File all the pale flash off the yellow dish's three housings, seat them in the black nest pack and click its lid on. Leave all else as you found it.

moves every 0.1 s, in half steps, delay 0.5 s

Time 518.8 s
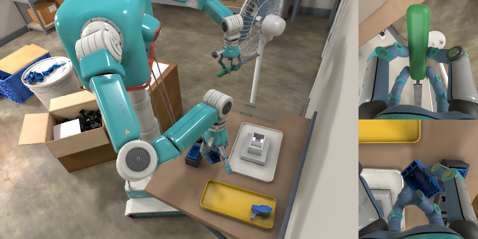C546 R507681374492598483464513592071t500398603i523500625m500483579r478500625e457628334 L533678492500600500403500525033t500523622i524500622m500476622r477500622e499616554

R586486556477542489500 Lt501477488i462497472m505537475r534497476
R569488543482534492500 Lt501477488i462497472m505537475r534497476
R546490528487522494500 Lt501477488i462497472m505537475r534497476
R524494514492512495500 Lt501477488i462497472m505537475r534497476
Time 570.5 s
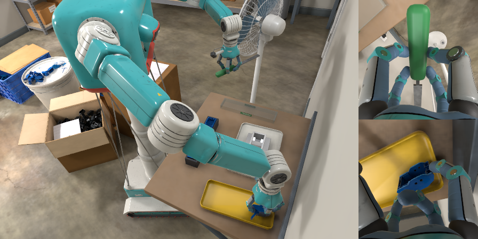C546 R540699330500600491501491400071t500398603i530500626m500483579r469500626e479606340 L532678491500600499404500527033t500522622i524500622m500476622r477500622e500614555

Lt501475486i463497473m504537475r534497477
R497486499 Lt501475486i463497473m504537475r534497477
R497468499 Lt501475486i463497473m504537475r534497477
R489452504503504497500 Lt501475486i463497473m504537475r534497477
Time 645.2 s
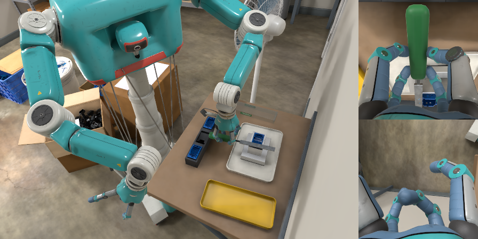C546 R434679329454588492587547515071t500398603i531500624m500483579r469500623e394617362 L521690397503600498466503594032t500522623i524500623m500477623r476500622e547614461

L535494485m503539472
L541494483m503539472
L521496492i460500471m503539472
L488498509m503539472
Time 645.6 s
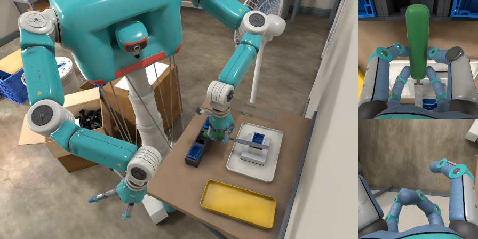C546 R434679329454588492587547515071t500398603i531500624m500483579r469500623e394617362 L514691400503600498466503594032t500522623i524500623m500477623r476500622e547615461

L465500521i461500471m503539472r536500476
L458500524m503539472
L480498514m503539472
L515494499m503539472
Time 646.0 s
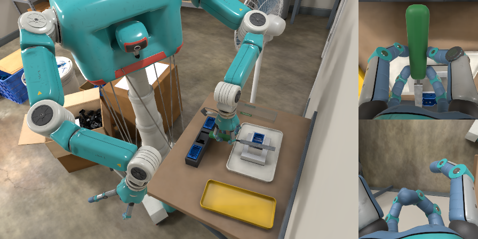C546 R434679329454588492587547515071t500398603i531500624m500483579r469500623e394617362 L521690397503600498466503594032t500522623i524500623m500477623r476500622e547614461

L537492491i460500471m503539472
L543494489m503539472
L523496500m503539472
L493498522m503539472
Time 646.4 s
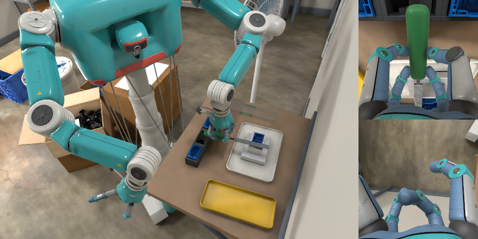C546 R434679329454588492587547515071t500398603i531500624m500483579r469500623e394617362 L515690401503600498466503594032t500522623i524500623m500477623r476500622e547615461

L473502537m503539472
L466502540i461500471m503539472
L472500529m503539472
L488500513501500504500m503539471
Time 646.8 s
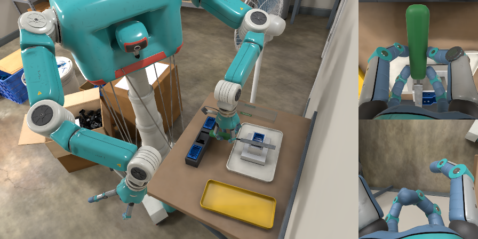C546 R434679328454588492587547515071t500398603i531500624m500483579r469500623e394617362 L522689399503600498466503594032t500522623i524500623m500477623r476500622e548614462

Lm503539471
Lm503539471
Lm503539472
Lm503539472
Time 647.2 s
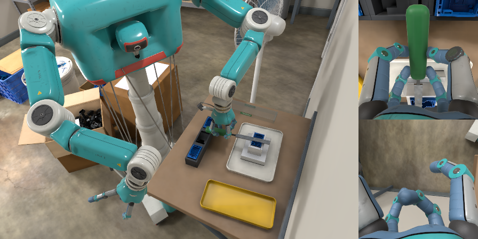C546 R434679329454588492587547515071t500398603i531500624m500483579r469500623e394617362 L516690406503600498466503594032t500522623i524500623m500477623r476500622e550614465

Lm503539472
Lt501472483m503539472
Lt501472483m503539472
Lt501472483m503539472
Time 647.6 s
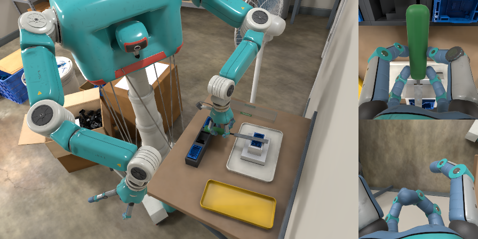C546 R434679329454588492587547515071t500398603i531500624m500483579r469500623e394617362 L516690406503600498466503594032t500522623i524500623m500477623r476500622e550614465

L511496496t501472483m503539472
L528494490500500500500t501472483m503539472
L542494487t501472483m503539472
L542494487t501472483m503539472
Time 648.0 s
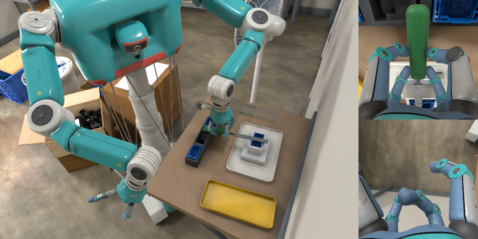C546 R434679329454588492587547515071t500398603i531500624m500483579r469500623e394617362 L516690406503600498466503594032t500522623i524500623m500477623r476500622e550614465

L526494490500500500500t501472483m503539472
L511496496t501472483m503539472
Lt501472483m503539472
Lt501472483m503539472
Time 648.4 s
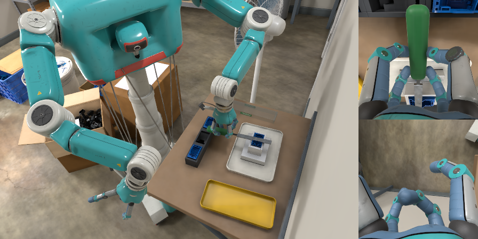C546 R434679329454588492587547515071t500398603i531500624m500483579r469500623e394617362 L521689404503600498466503594032t500522623i524500623m500477623r476500622e551613466

L499496503t501472483m503539472
L499484503t501472483m503539472r536500477
L496466501500496500500t501472483m503539471
L475456503498480501500t501472483m503539471
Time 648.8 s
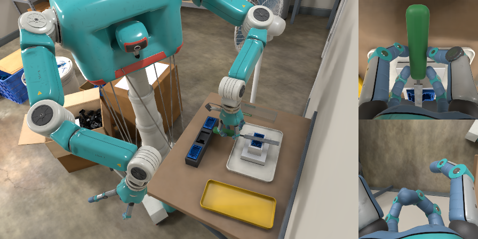C546 R434679329454588492587547515071t500398603i531500624m500483579r469500623e394617362 L525689403503600498466503594032t500522623i524500623m500477623r476500622e551612466

L450456503499460503500t501472483m503539471
L433464503499444504500t501472483m503539471
L424474502499436504500t501472483m503539471e478520480
L421486506499432503500t501472483m503539471e471530479
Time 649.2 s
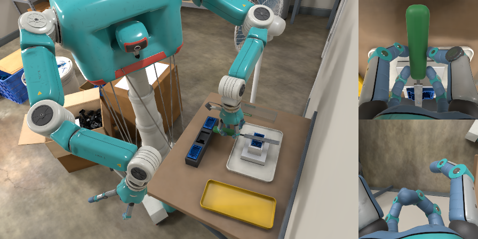C546 R434679328454588492587547515071t500398603i531500624m500483579r469500623e394617362 L525686403504600498465503594032t500522623i524500623m500477623r476500622e552611466

L421494506499432503500t501472483m503539471
L420506504499432504500t501472483m503539471
L422516503499432504500t501472483m503539471
L420528504501430502500t501472483m503539471
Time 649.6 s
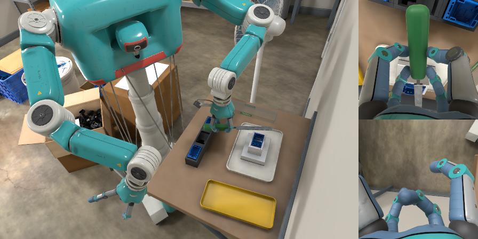C546 R434679329454588492587547515071t500398603i531500624m500483579r469500623e394617362 L512679403502600498433503575032t500522623i524500623m500477623r476500622e550612463

L423536505501432502500t501472483m503539471
L423544505499434503500t501472483m503539471
L427550503499438503500t501472483m503539471
L446556503501454502500t501472483m503539471
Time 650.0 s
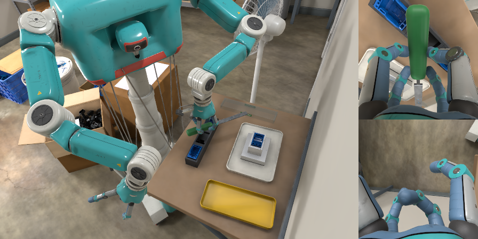C546 R434679329454588492587547515071t500398603i531500624m500483579r469500623e394617362 L495681403501600499406501533032t500522623i524500623m500477623r476500622e541619458

L469556503501472502500t501472483m503539471e460540508
L488548502t501472483m503539471
L496536501t501472483m503539471
L498526501t501472483m503539471
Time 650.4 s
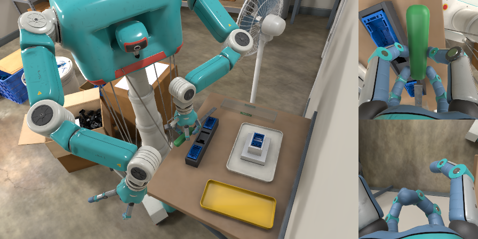C546 R434679329454588492587547515071t500398603i531500624m500483579r469500623e394617362 L479691404500600500401500485032t500522623i524500623m500477623r476500622e529630455

L498516501t501472483m504539471
L498506501t501472483m504539471r535500477
Lt501472483m504539471
L501498502500498500500t501472483m504539471
